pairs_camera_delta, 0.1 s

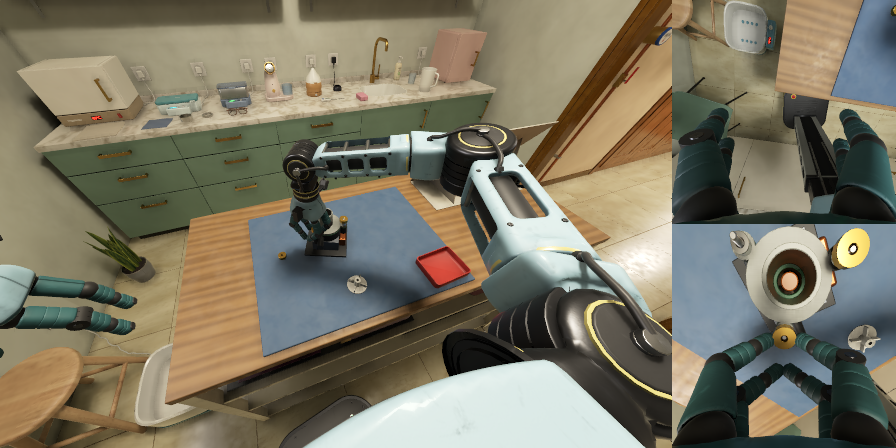R -68 24 615, 0 69 73, 89 34 -31, 19, tips 19 -17 130, 19 18 131, -19 6 127, -19 -8 128. L -329 137 264, 0 69 73, 88 -34 33, 112, tips 19 66 131, 19 -66 131, -19 -66 131, -19 66 131. Base. Head -28 47. Camera 582, 0 -69 -73

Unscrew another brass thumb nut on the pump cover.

R: position x=+10 y=+0 z=-1 rotation rx=+0.0 ry=-22.3 rz=-23.6 grip=-15 thumb thumb_x=+0 thumb_y=+9 thumb_z=-4 index index_x=+0 index_y=-18 index_z=-7 middle middle_x=+0 middle_y=-7 middle_z=-3 ring ring_x=+0 ring_y=+7 ring_z=-3 | L: position x=+0 y=+0 z=+1 rotation rx=-0.1 ry=+0.0 rz=+0.0 | base forward=+0 left=+0 turn_left=+0.0 | head pan=+0.2 tilt=+0.0
